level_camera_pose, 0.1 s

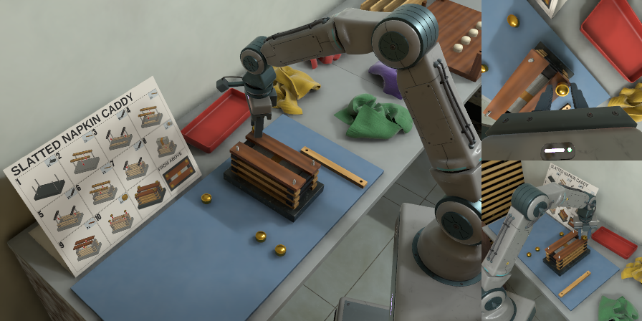R 39 948 1004, -1 100 0, -17 0 99, 35. Base. Camera 1091, 0 73 68, 100 0 0
R510737501499600500483500599035 B500500500

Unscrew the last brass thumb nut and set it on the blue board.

R510737501499600500532500595035
